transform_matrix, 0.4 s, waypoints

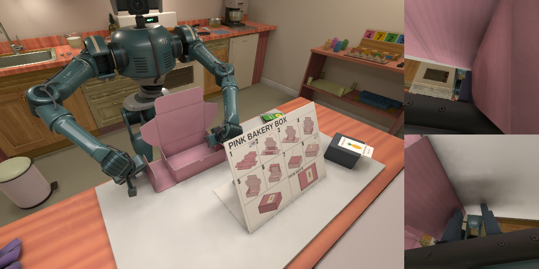R 437 -248 837, -45 31 -84, -3 -94 -33, 34. L 441 95 847, -71 3 -70, -4 -100 0, 2. Base. Camera 1007 -310 1426, -66 42 -61, 55 84 -1
right matrix: 0.890 -0.034 -0.455 0.437 0.120 -0.944 0.306 -0.248 -0.440 -0.327 -0.836 0.837; gripper: 0.034
left matrix: 0.700 -0.043 -0.713 0.441 -0.028 -0.999 0.033 0.095 -0.714 -0.004 -0.701 0.847; gripper: 0.002
base: 0.000 0.000 0.000

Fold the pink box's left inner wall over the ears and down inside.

right matrix: 0.883 -0.036 -0.468 0.437 0.136 -0.934 0.330 -0.243 -0.449 -0.356 -0.820 0.847
left matrix: 0.686 -0.037 -0.727 0.437 -0.023 -0.999 0.030 0.093 -0.728 -0.004 -0.686 0.837; gripper: 0.004
